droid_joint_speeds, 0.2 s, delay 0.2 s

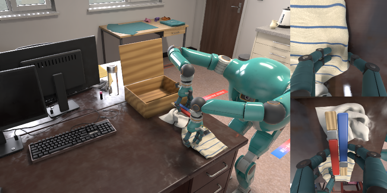R joints 125 70 -78 110 104 -90 -112, 486 -156 112, 0 0 -100, -100 -1 0, 42, tips 0 -30 145, 12 30 146, -12 30 146. L joints 126 40 -89 79 -80 80 66, 568 16 24, 0 0 -100, 100 1 0, 36, tips 0 27 145, 12 -26 147, -12 -26 147. Torso joints 322. Base. Camera 1255 599 810, -48 -72 -51, -83 55 1

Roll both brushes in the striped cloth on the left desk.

[-0.08, -0.11, 0.00, -0.43, -0.09, -0.04, -0.33, 0.78, 0.000, 0.000, 0.000, 0.000, 0.000, 0.000, 0.000, 0.000, 0.000, 0.05, 0.02, 0.03, 0.00, 0.04, 0.06, -0.01, 0.71, 0.000, 0.000, 0.000, 0.000, 0.000, 0.000, 0.000, 0.000, 0.000, 0.000, 0.000, 0.000, 0.00]
